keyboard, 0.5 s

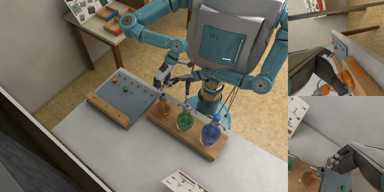R 14 852 653, -4 100 -2, -82 -5 -58, 5, tips 15 35 125, 24 55 126, 7 55 126. L 103 1043 752, -54 57 -62, 76 0 -65, 96, tips 16 19 119, 21 -113 121, 4 -113 122. Base. Camera 1896, -7 82 57, 100 9 0

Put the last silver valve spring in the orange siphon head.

R> d2 f5 s1 x5
